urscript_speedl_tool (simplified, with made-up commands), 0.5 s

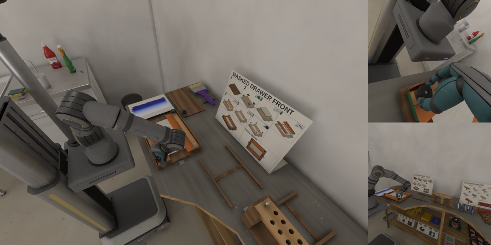R -147 645 419, 0 100 0, -84 0 54, 12, tips 13 23 104, 15 58 105, 6 36 60. Base. Camera 703, -4 71 71, 100 5 0

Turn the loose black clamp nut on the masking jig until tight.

speedl(in_tool([0.000, 0.000, 0.000, 0.00, 0.00, 0.09]), a=5)
rq_move(255)
set_thumb([0.000, 0.003, -0.003])
set_index([0.002, -0.005, -0.003])
set_middle([0.000, 0.000, -0.008])
set_base([0.000, 0.000, 0.000])
